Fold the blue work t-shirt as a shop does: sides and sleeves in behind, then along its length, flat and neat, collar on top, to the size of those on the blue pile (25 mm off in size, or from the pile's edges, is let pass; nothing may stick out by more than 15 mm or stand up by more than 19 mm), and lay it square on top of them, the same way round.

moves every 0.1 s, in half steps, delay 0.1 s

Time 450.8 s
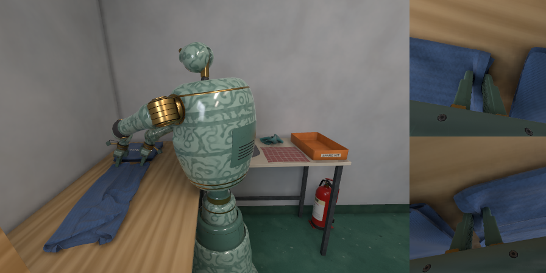C518 R389638533458591501497500400012e478565555 L351637536462593501503500600012e396559472

R500502500
hold
R502502499500500500494 L501502497500500500494
R501502497500500500494 L501502497500500500494
hold
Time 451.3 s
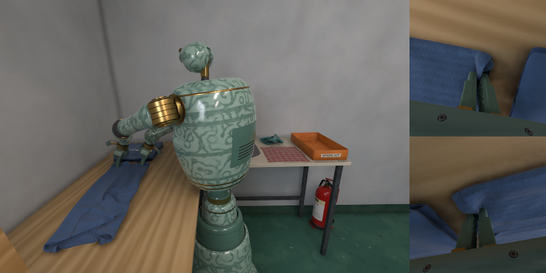C518 R389638533458591501497500400006e478565555 L351637535462593501503500600006e396558472

hold
hold
R500502500500500500490 L499502498502500499490
hold
hold
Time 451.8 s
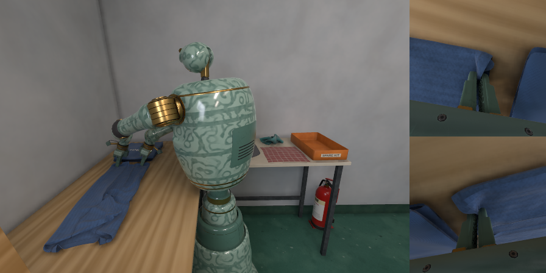C518 R389638532458591501497500400005e478565555 L351637535462593501503500600005e396558471

hold
R502502499 L501502497
R501502497
L500502496
R501502497
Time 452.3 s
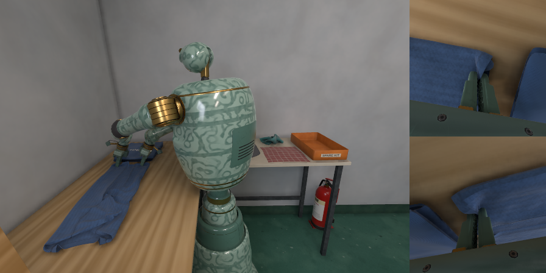C518 R389638532457590501497500400005e478565555 L351637535462593502503500600005e395558471

hold
hold
R501490497502500499500 L502492499
R502476499504500500500 L502476499504500500500
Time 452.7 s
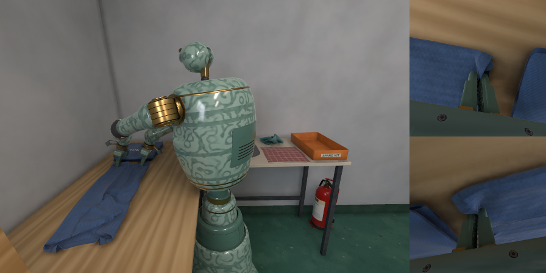C518 R389637532458591501497500400005e478565554 L351637535462593502503500600005e395558470

R503456501509500500500 L504456503509500500500
R506438504511500499500 L504438504513500498500
R508424507513500498500e494452523 L508426512515500499500
R512420514517500498500e495444525 L511420522520500499500
